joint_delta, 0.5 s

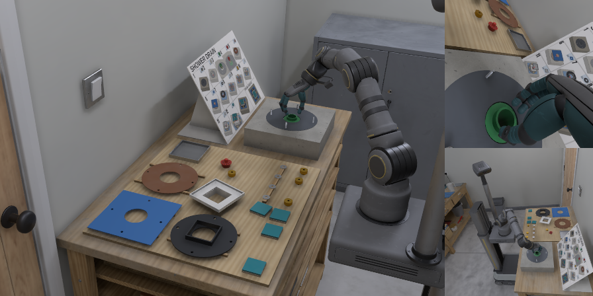R joints 42 39 -22 72 53 78 -103, 416 -343 99, 0 1 -100, 88 48 0, 32, tips 13 16 105, 18 61 106, 3 59 105. Torso joints 507. Base. Camera 64 1361 947, 29 -81 -50, -94 -35 2

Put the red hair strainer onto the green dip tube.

R433431513571479464531487t500507500i499494499m500497499 B500500500
